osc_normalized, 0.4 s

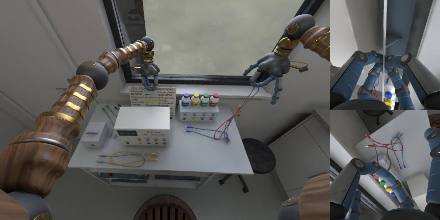R 669 -502 1274, 0 0 -100, -21 98 0, 0, tips 0 -7 163, 115 0 177, 0 9 163, -115 0 177. L 828 94 1119, -29 -3 -96, 69 68 -23, 1, tips 0 8 177, 13 -2 176, 2 -13 176, -9 -2 178. Base. Head 0 50. Camera 117 -3 1741, 64 0 -77, 0 -100 0

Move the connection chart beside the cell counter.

[0.000, 0.000, 0.000, 0.000, 0.000, 0.000, 1.00, 0.000, 0.000, 0.000, 0.000, 0.000, 0.000, 0.000, 0.000, 0.000, 0.000, 0.000, 0.000, 0.008, -0.004, -0.258, 0.000, 0.000, 0.000, 1.00, 0.000, 0.000, 0.000, 0.000, 0.000, 0.000, -0.006, -0.006, 0.001, 0.000, -0.006, -0.006, 0.000, 0.000, 0.000, 0.000, 0.000]
